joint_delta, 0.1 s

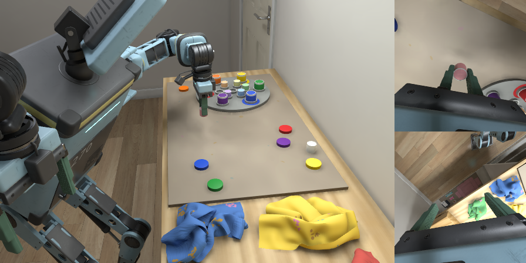R joints 40 119 23 112 130 -104 31, 342 -403 1125, 0 0 -100, 0 100 0, 110. L joints 112 86 -70 138 98 -97 83, 340 357 899, 0 -1 -100, -50 86 -1, 29. Torso joints 332. Base. Camera 700 -668 1484, -30 79 -53, 95 32 -6

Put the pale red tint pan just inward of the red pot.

R500500500500500500500500 L486582510461499508381471 B500500500
